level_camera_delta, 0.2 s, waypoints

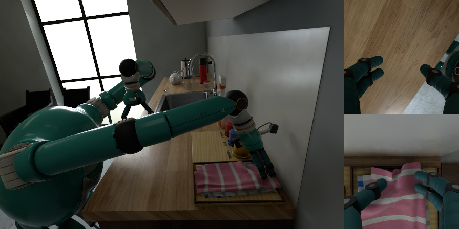R 240 396 473, 36 93 -9, -4 -8 -100, 44, tips 0 -33 145, 12 29 146, -12 29 146. L -171 312 713, 3 99 -10, -93 -1 -36, 60, tips 0 39 145, 12 -38 147, -12 -38 147. Base. Camera 456, -4 37 93, 99 11 0

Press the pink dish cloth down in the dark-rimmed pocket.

R496474500499500496519t500491500i500512500m500512500 L500500500500500500501t500500500i500500500m500500500
